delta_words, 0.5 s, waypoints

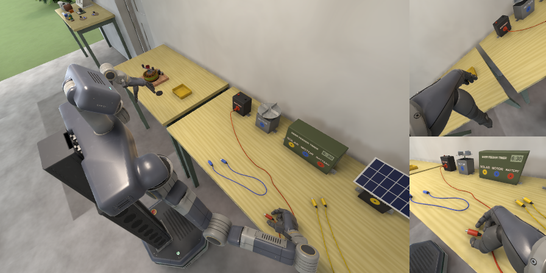R 181 904 265, -50 79 36, 58 1 81, 15, tips 14 26 124, 15 68 125, 6 44 74, -10 41 66, -21 40 59. L -435 695 910, 0 100 0, -79 0 -61, 96, tips 15 12 123, 21 -106 124, 4 -106 125, -13 -107 122, -28 -104 102. Base. Camera 925, -9 77 63, 99 12 0

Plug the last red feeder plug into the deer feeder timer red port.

R left 3 down 7 away 2 tipaway 0 close 7t501505500i500496500m500500500r500500500l500500500 L right 0 B500500500
